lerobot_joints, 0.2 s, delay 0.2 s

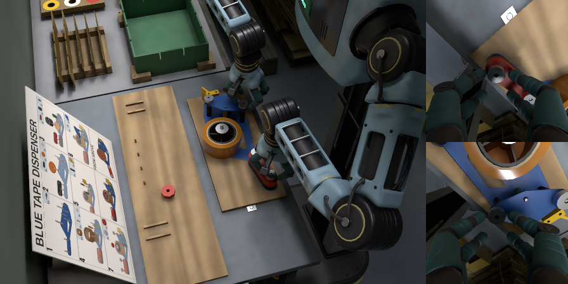R joints 63 41 -113 133 -130 81 -36, 215 -119 90, -5 -7 -100, 74 -68 0, 31, tips 18 -24 131, 19 24 131, -19 24 131, -19 -24 131. L joints 31 47 -87 131 -143 83 46, 211 101 64, -6 -7 -100, 78 -63 0, 31, tips 18 24 130, 19 -24 131, -19 -24 131, -19 24 131. Torso joints 868. Base. Camera 525 728 1063, -15 -59 -79, -97 26 -1
{"right_j1.pos": 63.5, "right_j2.pos": 40.6, "right_j3.pos": -113.2, "right_j4.pos": 133.4, "right_j5.pos": -129.8, "right_j6.pos": 80.5, "right_j7.pos": -36.1, "right_grip.pos": 28, "right_thumb_x.pos": 18.1, "right_thumb_y.pos": -23.8, "right_thumb_z.pos": 130.7, "right_index_x.pos": 18.6, "right_index_y.pos": 23.6, "right_index_z.pos": 131.1, "right_middle_x.pos": -18.6, "right_middle_y.pos": 23.7, "right_middle_z.pos": 131.3, "right_ring_x.pos": -18.6, "right_ring_y.pos": -23.5, "right_ring_z.pos": 130.9, "left_j1.pos": 31.1, "left_j2.pos": 46.6, "left_j3.pos": -86.9, "left_j4.pos": 130.8, "left_j5.pos": -143.2, "left_j6.pos": 82.7, "left_j7.pos": 46.0, "left_grip.pos": 28, "left_thumb_x.pos": 18.2, "left_thumb_y.pos": 23.8, "left_thumb_z.pos": 130.5, "left_index_x.pos": 18.6, "left_index_y.pos": -23.9, "left_index_z.pos": 130.6, "left_middle_x.pos": -18.6, "left_middle_y.pos": -23.7, "left_middle_z.pos": 131.0, "left_ring_x.pos": -18.6, "left_ring_y.pos": 23.8, "left_ring_z.pos": 131.0, "t1.pos": 867.6, "forward.pos": 0.0, "left.pos": 0.0, "turn_left.pos": 0.0}

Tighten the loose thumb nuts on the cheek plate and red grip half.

{"right_j1.pos": 75.4, "right_j2.pos": 35.1, "right_j3.pos": -124.2, "right_j4.pos": 133.5, "right_j5.pos": -130.2, "right_j6.pos": 75.5, "right_j7.pos": -86.5, "right_grip.pos": 28, "right_thumb_x.pos": 18.1, "right_thumb_y.pos": -23.6, "right_thumb_z.pos": 130.7, "right_index_x.pos": 18.6, "right_index_y.pos": 23.4, "right_index_z.pos": 131.1, "right_middle_x.pos": -18.6, "right_middle_y.pos": 23.9, "right_middle_z.pos": 131.4, "right_ring_x.pos": -18.6, "right_ring_y.pos": -23.6, "right_ring_z.pos": 130.9, "left_j1.pos": 18.7, "left_j2.pos": 45.2, "left_j3.pos": -75.5, "left_j4.pos": 131.0, "left_j5.pos": -152.6, "left_j6.pos": 85.6, "left_j7.pos": 99.8, "left_grip.pos": 28, "left_thumb_x.pos": 18.2, "left_thumb_y.pos": 23.7, "left_thumb_z.pos": 130.5, "left_index_x.pos": 18.6, "left_index_y.pos": -24.8, "left_index_z.pos": 130.6, "left_middle_x.pos": -18.6, "left_middle_y.pos": -23.7, "left_middle_z.pos": 130.5, "left_ring_x.pos": -18.6, "left_ring_y.pos": 23.8, "left_ring_z.pos": 130.5, "t1.pos": 867.8, "forward.pos": -0.2, "left.pos": 0.1, "turn_left.pos": 0.0}
